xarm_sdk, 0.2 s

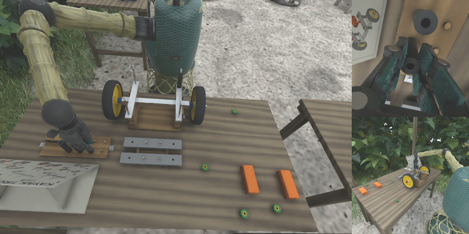R 801 -441 86, 0 0 -100, -99 10 0, 19. Base. Camera 1142 -130 768, -57 11 -82, 9 99 8
arm.set_servo_cartesian([800.5, -441.4, 86.1, 179.7, -0.1, -95.7])
arm.set_gripper_position(141)
base.move(0.0, 0.0, 0.0)

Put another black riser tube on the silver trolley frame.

arm.set_servo_cartesian([800.2, -441.3, 101.2, 179.8, -0.2, -95.7])
arm.set_gripper_position(73)
